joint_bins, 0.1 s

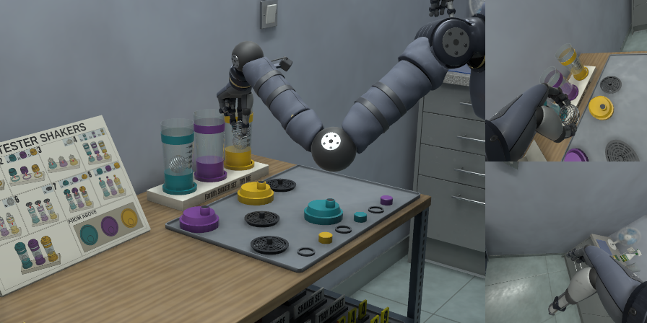R joints 100 19 -71 88 -116 98 -116, 588 -31 449, 0 0 -100, 100 0 0, 96, tips 15 -12 123, 21 106 124, 4 106 125, -13 107 122, -28 104 102. L joints -15 48 54 102 62 -89 -18, 362 607 221, -1 -1 -100, -100 -8 1, 40, tips 15 -20 124, 24 -75 125, 6 -75 125, -10 -42 56, -22 -41 51. Torso joints 780. Base. Camera -1439 1007 738, 93 -21 -31, -22 -98 0

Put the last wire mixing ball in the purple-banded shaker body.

128 128 128 128 128 128 128 255 128 128 128 128 128 128 128 128 128 128 128 128 128 128 128 143 141 109 115 126 134 140 67 128 128 128 128 128 128 128 128 128 128 128 128 128 128 128 128 128 128 128
